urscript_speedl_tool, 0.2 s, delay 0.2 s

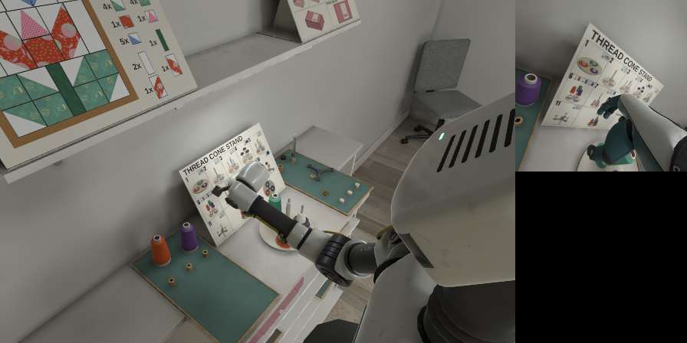R -53 766 832, 6 100 7, -42 -4 90, 60, tips 15 10 124, 24 84 126, 6 84 125, -10 40 66, -21 39 60. Base. Camera 941, 1 61 80, 100 -1 0

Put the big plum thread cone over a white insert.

speedl(in_tool([0.149, 0.010, -0.013, -0.06, -0.04, -0.69]), a=5)
rq_move(96)
set_thumb([0.000, 0.000, 0.000])
set_index([0.000, 0.000, 0.000])
set_middle([0.000, 0.000, 0.000])
set_ring([0.000, 0.000, 0.000])
set_little([0.000, 0.000, 0.000])
set_base([0.000, 0.000, 0.00])
